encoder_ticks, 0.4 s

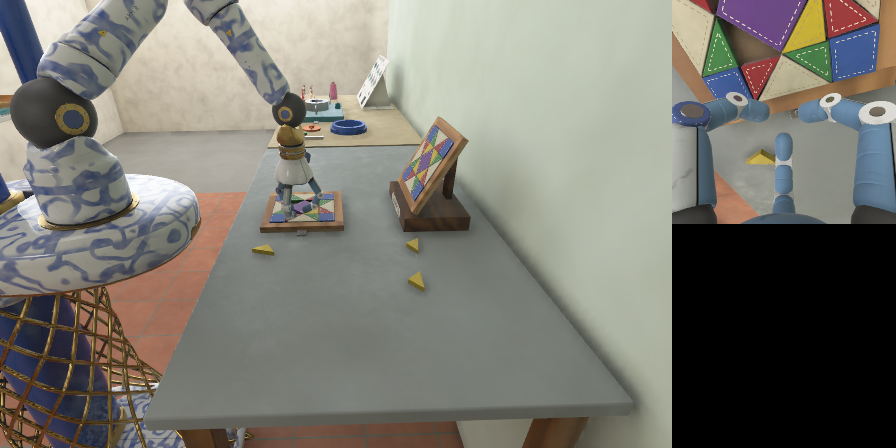R joints -58 45 -33 116 47 33 37, 412 209 48, 0 0 -100, 70 -72 -1, 30, tips 0 -23 133, 20 12 133, -20 11 133. Torso joints 581. Base. Camera 505 -609 470, 1 87 -49, 100 -1 -1
1388,2561,1667,3368,2578,2425,2472,30,0,-23,133,20,12,133,-20,11,133,581,0,0,2048

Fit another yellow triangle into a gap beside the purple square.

1474,2469,1711,3566,2655,2294,2292,31,0,-23,133,20,12,133,-20,11,132,581,0,0,2048
